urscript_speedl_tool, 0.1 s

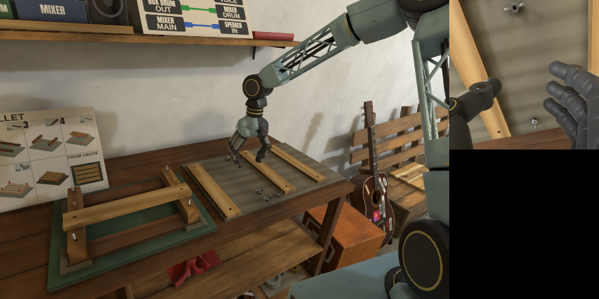R 117 445 825, -2 100 1, -98 -2 -22, 62, tips 0 -44 175, 30 42 178, 0 42 178, -30 42 178. Base. Camera 546, 3 45 89, 100 -6 0

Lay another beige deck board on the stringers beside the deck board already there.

speedl(in_tool([-0.086, -0.214, 0.048, 0.05, 0.08, -0.55]), a=5)
rq_move(149)
set_thumb([0.000, 0.000, 0.000])
set_index([0.000, 0.000, 0.000])
set_middle([0.000, 0.000, 0.000])
set_ring([0.000, 0.000, 0.000])
set_base([0.000, 0.000, 0.00])
